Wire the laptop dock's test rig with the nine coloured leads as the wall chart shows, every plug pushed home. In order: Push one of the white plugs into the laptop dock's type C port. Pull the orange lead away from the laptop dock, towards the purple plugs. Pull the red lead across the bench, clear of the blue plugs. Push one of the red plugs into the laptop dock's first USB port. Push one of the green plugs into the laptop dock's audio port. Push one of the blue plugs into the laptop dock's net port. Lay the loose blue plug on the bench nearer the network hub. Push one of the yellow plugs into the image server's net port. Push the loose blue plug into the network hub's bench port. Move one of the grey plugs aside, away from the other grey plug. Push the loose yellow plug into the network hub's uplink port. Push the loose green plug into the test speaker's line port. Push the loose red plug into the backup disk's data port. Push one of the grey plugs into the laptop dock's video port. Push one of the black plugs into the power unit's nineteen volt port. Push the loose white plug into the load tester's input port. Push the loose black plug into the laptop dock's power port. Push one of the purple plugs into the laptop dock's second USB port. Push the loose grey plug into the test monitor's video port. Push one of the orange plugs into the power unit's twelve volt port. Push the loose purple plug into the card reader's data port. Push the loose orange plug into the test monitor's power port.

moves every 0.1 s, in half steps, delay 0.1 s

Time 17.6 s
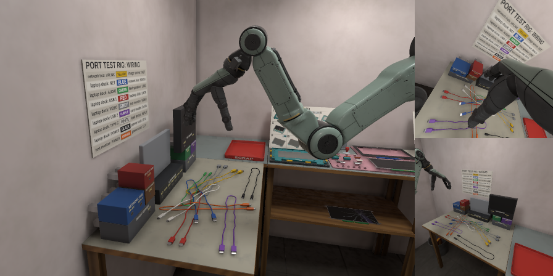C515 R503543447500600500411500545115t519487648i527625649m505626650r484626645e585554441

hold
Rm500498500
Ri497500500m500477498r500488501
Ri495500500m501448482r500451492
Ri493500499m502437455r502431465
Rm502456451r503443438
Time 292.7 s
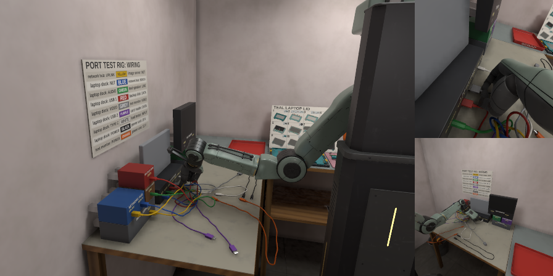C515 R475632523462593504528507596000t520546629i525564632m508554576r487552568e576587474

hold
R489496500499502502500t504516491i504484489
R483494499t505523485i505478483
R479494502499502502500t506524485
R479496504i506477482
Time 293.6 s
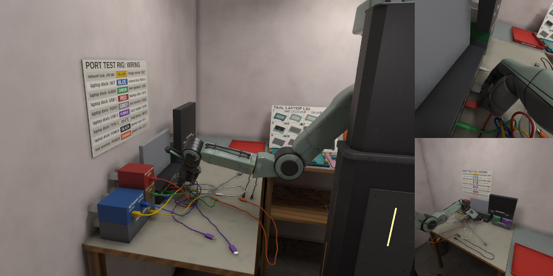C515 R473632523462592504530508595000t519547628i525564632m508554576r487552568e573585474

R493496501t506520487i505479484m500499501
R500498500500500500500t504509493i502491491m500501504r500498505
Rt503496499i500505497m500497508r500497509
R502498501t502491501i499510499m500499507r500500508
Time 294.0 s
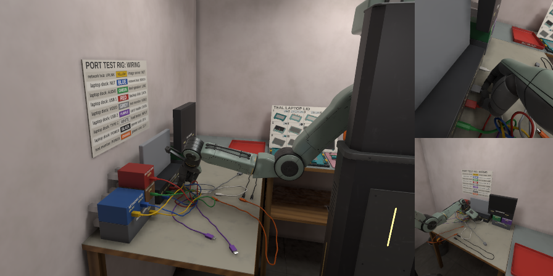C515 R473632523462592504530508595000t522546627i525567630m508552582r487549575e574585474

R506490501t502490502i499511500r500499507
R516486498502496501500t500494501i499507501m500500503
R532476501502488501500i500501500m500500503
R550468505502480501500m500500505
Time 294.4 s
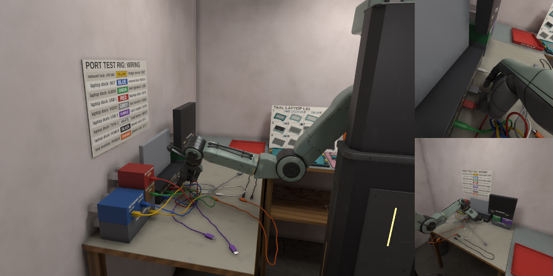C515 R477628523462592504526507596007t522538629i524575631m508552586r487548580e578589474

R563468506501472503500t500501500
R573474504501466503500
R578478502501464503500
R585484500503458503500
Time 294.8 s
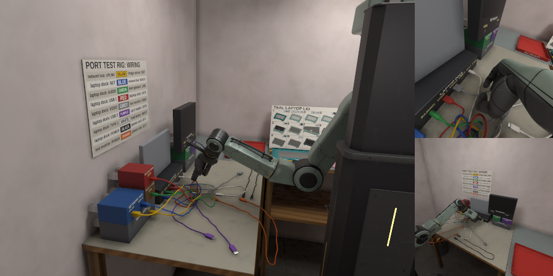C515 R494621523460591494498506600006t522538629i524574631m508552590r487548580e597598474

R595490498504452502500
R601496494504450502500
R601500490505452504500
R600506487505452504500
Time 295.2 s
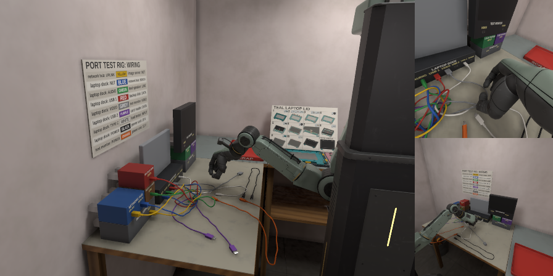C515 R514620522462591484466502594006t522539629i524574631m508552590r487548580e621605470

R600510487503452503500
R600514487503454503500
R596518485505454504500
R592524484503456503500
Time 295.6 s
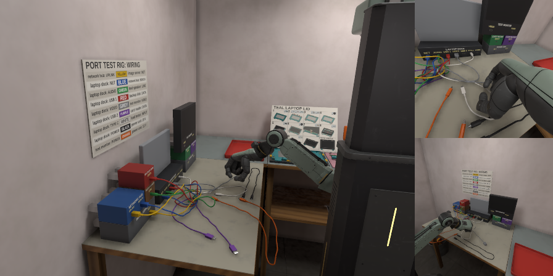C515 R536623518467591475434497576006t522539629i524574631m508552590r487548580e638606460

R590526485503460503500
R572526486503468503500
R548524490501478503500
R527518494500486500500
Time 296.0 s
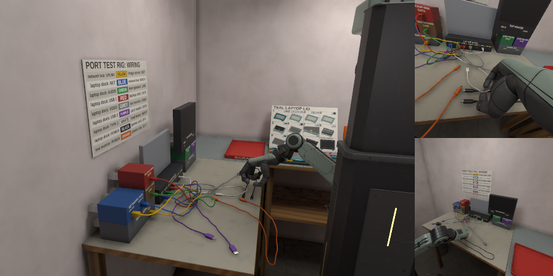C515 R553629514471590469418493556006t522539629i524574631m508552590r487548580e643605451

R510510498
hold
hold
hold
R497508497498500499500
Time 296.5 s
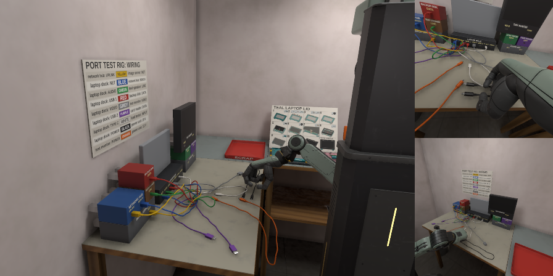C515 R553629514472591468417493555006t522539629i524574631m508552590r487548580e643605451

R495516491
R492520488
R492524488
R494524489
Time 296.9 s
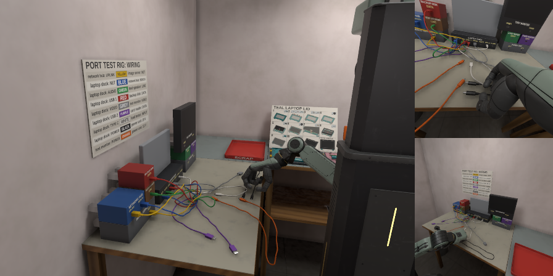C515 R552634512472590468417494555006t522539629i524574631m508552590r487548580e644605450

R496520489
R494512493
R495506496
hold
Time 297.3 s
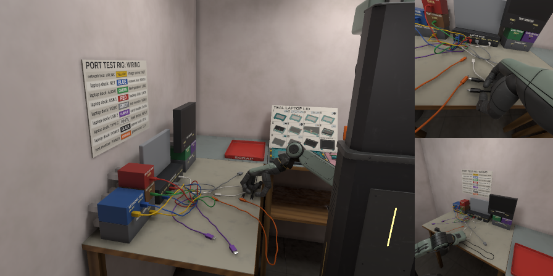C515 R551637510472590468417494555006t522539629i524574631m508552590r487548580e645605449

R501502498
hold
R500502500t500499500
Ri499500500
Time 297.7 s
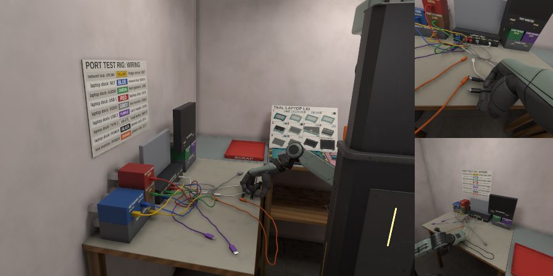C515 R551637510472590468417494555005t522539628i524574631m508552590r487548580e646605449

hold
hold
Ri500499500
Rt500503501i500495500
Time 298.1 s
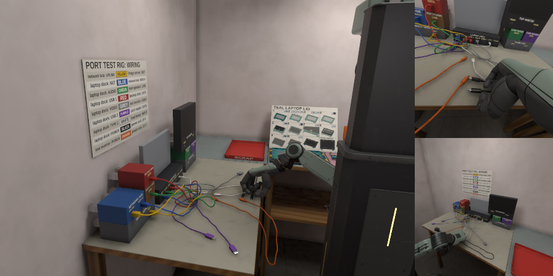C515 R551637510472590468417494555006t522539628i524574631m508552590r487548580e646605449

Rt500504501i501495500
Ri501495500
Rt500503500i501495500
Rt499503500i500495500
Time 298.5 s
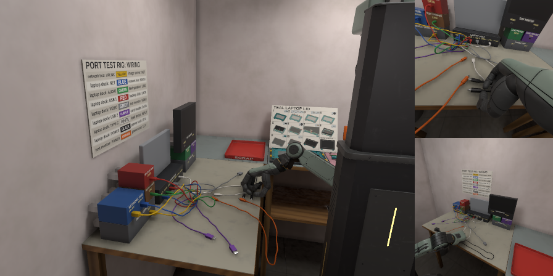C515 R551637510472590468417494555000t523542629i525568631m508552590r487548580e646605449

Rt499503500i500495500
Rt500500499i500499499
Rt500504498i501495497m500500498r500500498
Rt501508496i502492495m500499496r500500496
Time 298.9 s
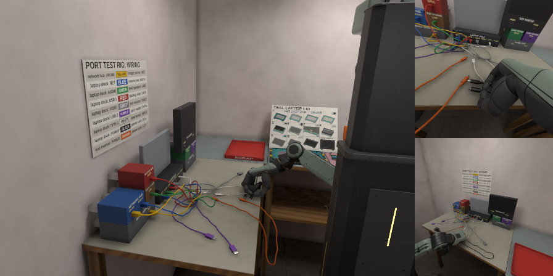C515 R551637510472590468417494555000t522544628i525565630m508552590r487548580e646605449

Rt501506497i501494497
Rt501505498i501495498m500500496r500500496
Rt500503499i500496499m500500496r500500497
Rm500500496r500500497
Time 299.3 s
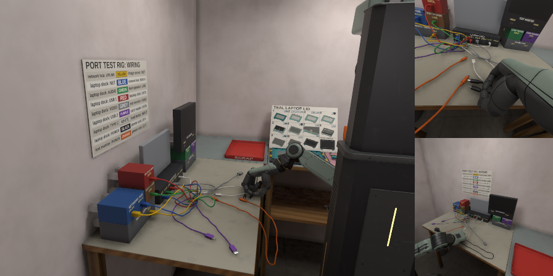C515 R551637510472590468417494555000t523545628i525564630m508552585r487549575e646605449

Rt500504498m500500496r500501497
R500496500m500500496r500501497
R500490500
R500482500i501496498m500501497r500501497
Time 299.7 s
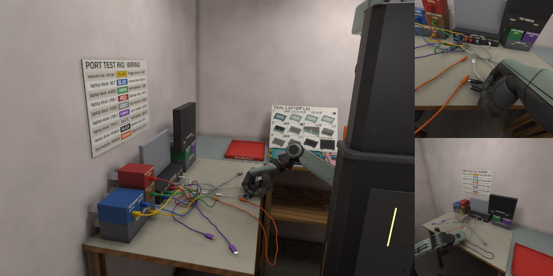C515 R551636510472590468417494555000t522545628i525564631m508552579r487550571e646605449

R500476500
R500474500
R500472500m500501499r500501499
R500478500498500499500
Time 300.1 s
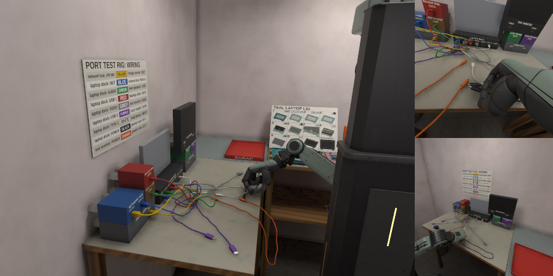C515 R551631510472590468417494555000t522545628i525564631m508553577r487550568e645605450

R500484500
R500492500
hold
hold
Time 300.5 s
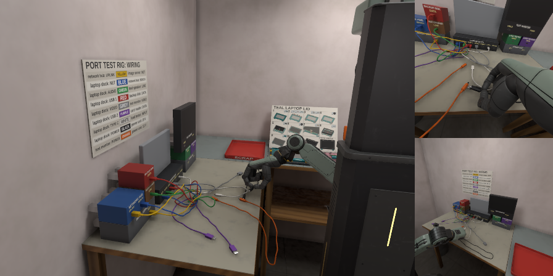C515 R551628510472590467417494555000t522545628i525563631m508554576r487551568e644605451

R492494508
R485486520501502498500
R469468541499512497500
R453448562496522494500
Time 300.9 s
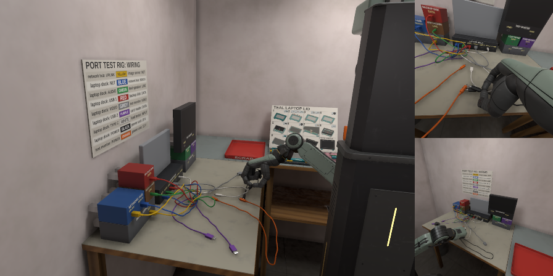C515 R547624515472590468419495559000t522545628i525563631m508554576r487551568e640606456

R444432574496528494500t501505498
R440426576496532494500t501506498i501495497
R441428575494536493500t501507497i501494496
R441428575494536493500t501508497i501493496m500500499
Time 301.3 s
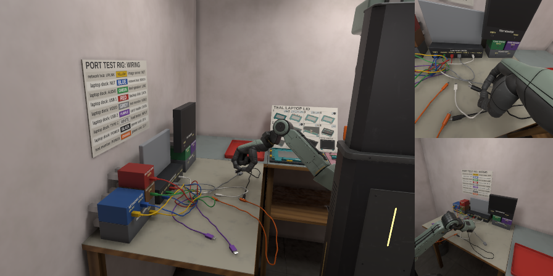C515 R534609532469591471436502577000t522545629i525563631m508554576r487551568e624605475

R438428576495536496500t501509496i501492495
R439434574497534497500t501510495i502491495
R447456566498524499500
R454480556500516500500i502490494
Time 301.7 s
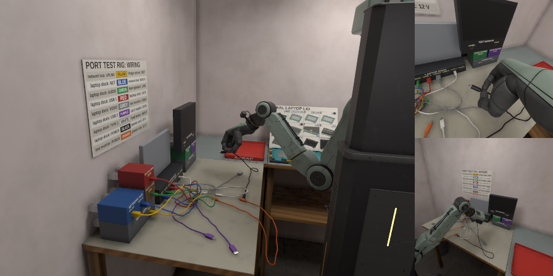C515 R522596546465591475454507589000t522546629i525564631m508554576r487551568e606598490

R459514554504520500500
R461542555511528500500
R461566555513536499500
R456580555514544498500
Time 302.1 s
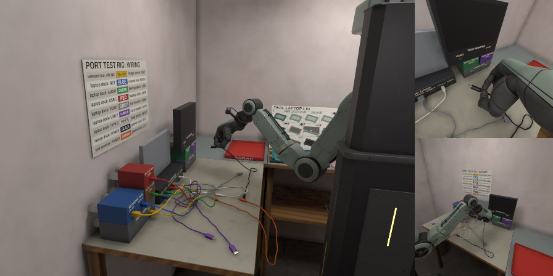C515 R513601559462591485471504596000t522546629i525564631m508554575r487551568e601596492

R455584552512546497500
R456582551512542499500
R461574544510536498500
R464564537508532497500
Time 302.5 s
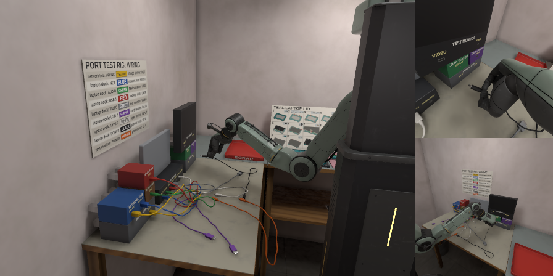C515 R503619572463593504503497600000t522546629i525564631m508554575r487551568e593593492

R466558533505530498500
R467550529505524498500
R469538521504516500500
R476524514503510499500
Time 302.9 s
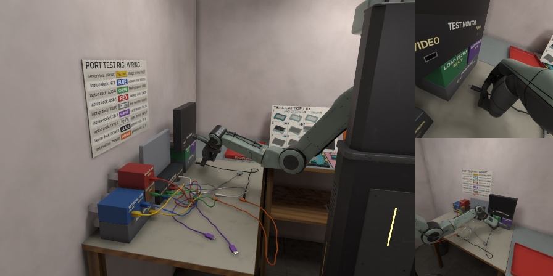C515 R494631581466593515524494597000t522546629i525564631m508554575r487551568e583586496

R487512505
hold
R501502498t502507496i502492495
Rt501504498i501495497r500501499
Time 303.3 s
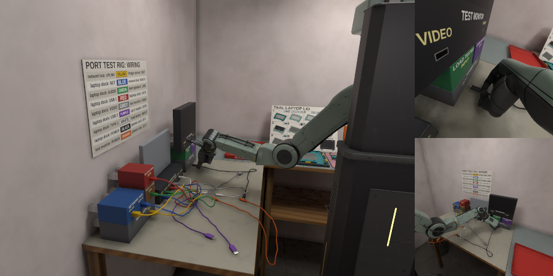C515 R492632581467593516526493596000t522546629i525564631m508554575r487551568e580584496

hold
hold
R497502501499498497500
R493502501498496495500
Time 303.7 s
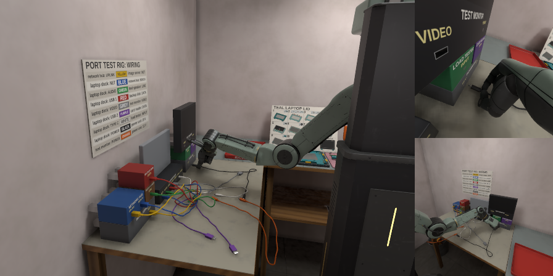C515 R492632581467593515526493596000t522546629i525564631m508554575r487552567e580584497

R490500502497496497500
R488500501499496497500
R488500503
R486498502
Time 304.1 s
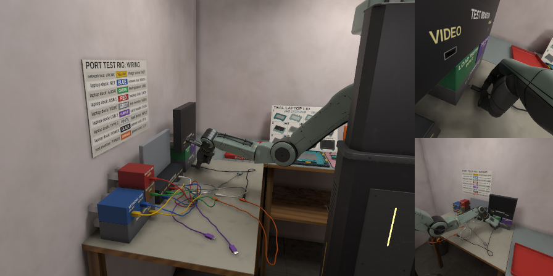C515 R490633582469594513522493597000t522546629i525564631m508554575r487552567e577581498

R490498502
Rt501506497i501494496r500499501
Rt502507497i502493496
R498500499t502508496i502492495
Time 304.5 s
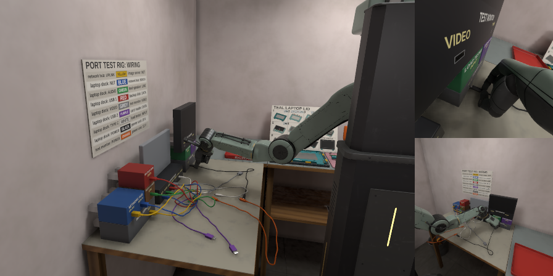C515 R489632582469594513523493597000t521546629i525564631m508554575r487551568e577580499

Rt502509496i502491495
Rt501510495i501490494
R496498498499502502500
R496496498500504504500t502510495
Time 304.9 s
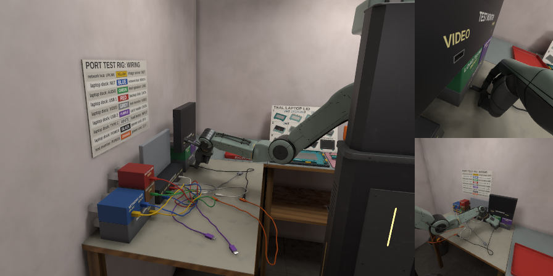C515 R489632582469594513523494597000t521546629i525564632m508554575r487551568e576580499

R498496499501506507500
R498496499501506507500
R496496498501506507500
R496496498
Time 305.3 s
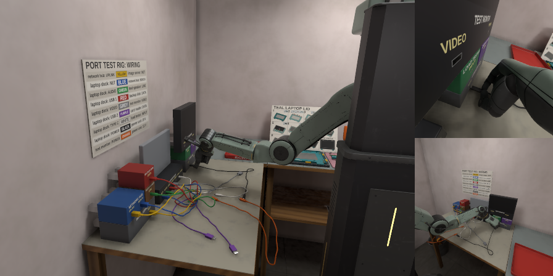C515 R489632582466593515527494596000t521546629i525564632m508554575r487551568e577581498

R496496498501502503500
hold
hold
R491498500500502500500
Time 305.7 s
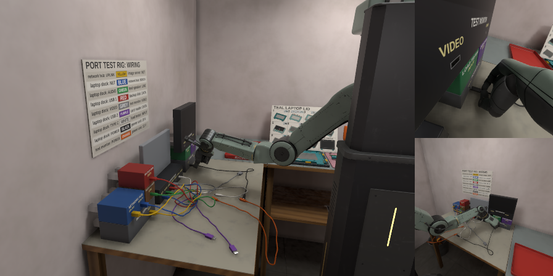C515 R488631581464592516529494596000t521546629i525564632m508554575r487551568e577581497

R484496502t503515491i503484489m500500501
R479494502t505522486i505478483
R479496502t505523485i505477483
R478496501
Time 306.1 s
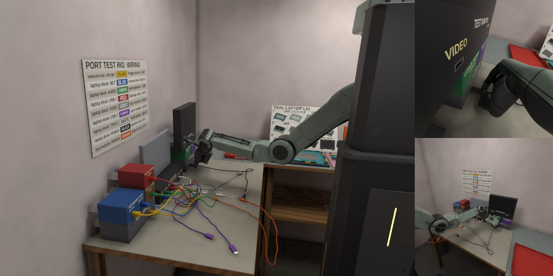C515 R487631582465592517530494595000t521546629i525564632m508554576r487551568e575579498

R484496502
Rm500500499
hold
hold
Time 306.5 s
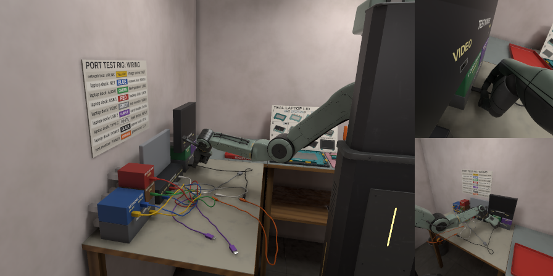C515 R487631582465592517530494595000t521546629i525564632m508554575r487551568e575579498

R493498501500500500500t505521487i505479485m500500501
R500500500t503510494i502491492m500499506r500498505
R502502501t502497499i500504497m500498509r500499506
R502500501t501493501i499510499m500499507r500497509
R505494498t501491501i499510500r500499507
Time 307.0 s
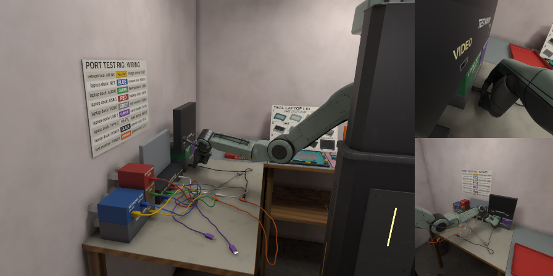C515 R487632582465592516530494595000t522546627i525566629m508552583r487550573e575580498

R510490493t500494501i499506501m500500503r500499505
R521482472t500498500m499500505
R530476447497498501500
R537476427
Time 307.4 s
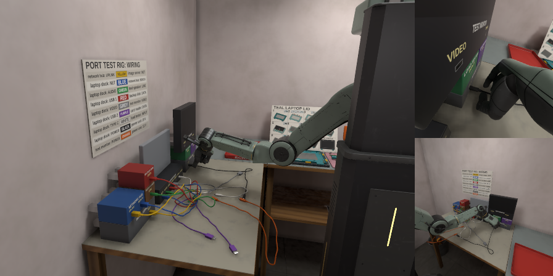C515 R491628576465592516530495595006t522538629i524575630m508552589r487548579e581585494

R540478415497496501500i500499500
R543482407495496502500
R547486403492494503500
R552490403492494503500
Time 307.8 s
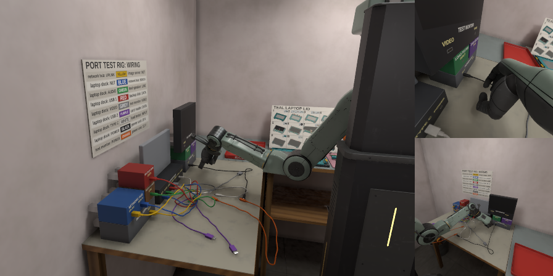C515 R499624558462592513527498596006t522538629i524574631m507552589r487548579e593595483

R554494401492496503500
R554500401492496503500
R554504401
R553508403495498502500
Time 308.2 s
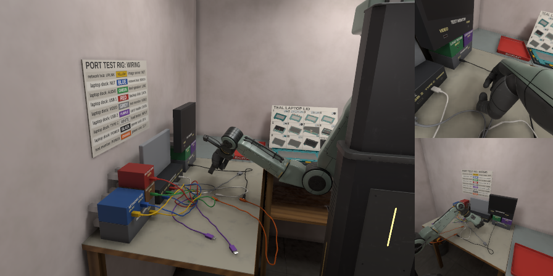C515 R512622534459591508524503597006t522538629i524574631m507552589r487548579e608602472

R553514403492498503500
R551520404
R547526409496500500500
R533526429
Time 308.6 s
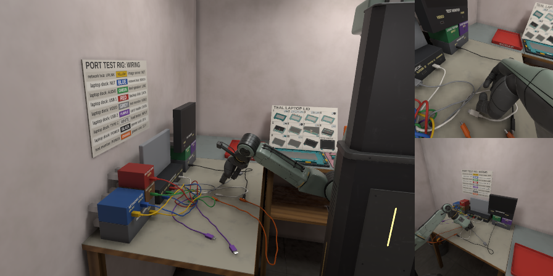C515 R523626513457590505524506597006t522538629i524574631m507552589r487548579e623605465

R517522455498502499500
R505514478
R501508494
hold
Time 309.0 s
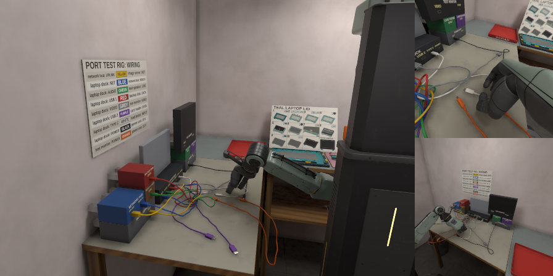C515 R525629507457590505525507597006t522538629i524574631m507552589r487548579e626606464

hold
hold
R496508500
R488516501
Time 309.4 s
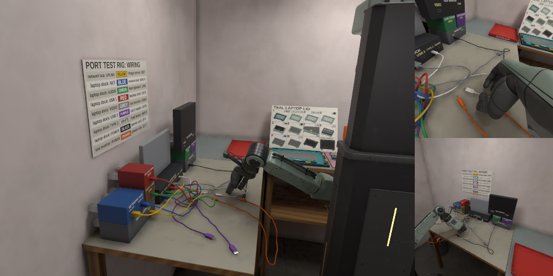C515 R524631507458591504525507597006t522538629i524574631m507552589r487548579e626606464

R486520502
R485524504
R486524502
R488518501
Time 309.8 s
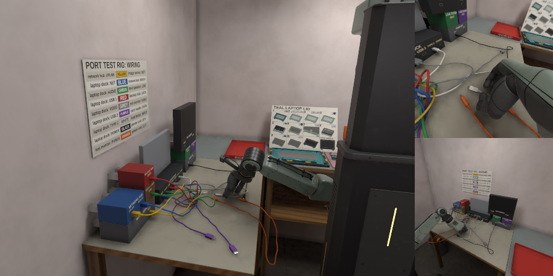C515 R521636508458591504525507597006t522538629i524574631m507552589r487548579e624606464

R492512503
R495506502
hold
R498502499
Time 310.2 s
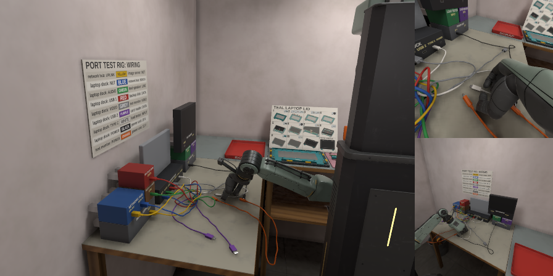C515 R520637508458590504525507597006t522538629i524574630m507552589r487548579e623606464

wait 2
R500502500499498502500t500503500i500497501
Rt500505500i500496501
R500502500500500500500i501495500
Rt500503500i501495500
